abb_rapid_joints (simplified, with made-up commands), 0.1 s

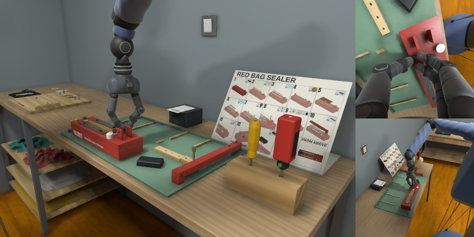R joints 87 25 -119 110 -63 -12 6, 617 -70 103, -2 -1 -100, -97 22 1, 6, tips 0 -15 176, 15 14 178, -15 13 177. Torso joints 899. Camera 261 -917 406, 54 79 -30, 82 -57 0
MoveAbsJ [87.4,24.9,-118.9,110.0,-62.8,-11.5,5.9], v10, fine, tool0;
g_MoveTo 6.0;
Set_thumb [0.0,-15.0,176.0];
Set_index [15.2,14.4,178.1];
Set_middle [-15.2,12.6,177.0];
Set_torso [899.3];

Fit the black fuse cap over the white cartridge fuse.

MoveAbsJ [87.1,24.9,-119.0,109.8,-62.6,-11.8,5.6], v30, fine, tool0;
g_MoveTo 2.5;
Set_thumb [0.0,-13.0,175.4];
Set_index [15.2,11.7,177.2];
Set_middle [-15.2,12.4,176.9];
